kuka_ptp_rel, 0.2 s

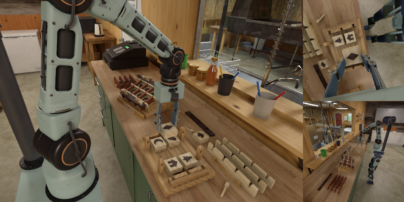R joints -31 7 -17 119 3 53 103, 398 98 199, 0 0 -100, -100 0 0, 57. Torso joints 442. Base. Camera 85 -436 650, 36 79 -49, 91 -41 2

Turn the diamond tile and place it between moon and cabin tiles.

PTP_REL {A1 -0.09, A2 0.76, A3 0.19, A4 0.43, A5 0.27, A6 -1.15, A7 0.10}
GRIP(48.5)
